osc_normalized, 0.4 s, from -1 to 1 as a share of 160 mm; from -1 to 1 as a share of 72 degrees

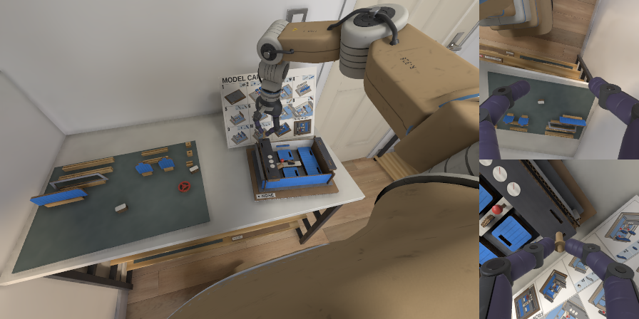R 472 -392 163, 0 0 -100, 92 40 1, 8, tips 0 -12 146, 0 13 147. L 178 295 504, 0 1 -100, 4 100 1, 60, tips 0 39 146, 0 -38 146. Base. Head -31 52. Camera 80 -42 650, 53 -32 -78, -52 -85 0

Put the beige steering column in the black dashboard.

[0.001, 0.003, 0.000, 0.000, 0.000, 0.000, 1.00, 0.000, 0.000, 0.000, 0.000, 0.000, 0.000, 0.002, 0.003, -0.002, 0.000, 0.000, 0.000, 0.04, 0.000, 0.000, 0.000, 0.000, 0.000, 0.000, -0.213, -0.107, -0.113, 0.000, 0.000]
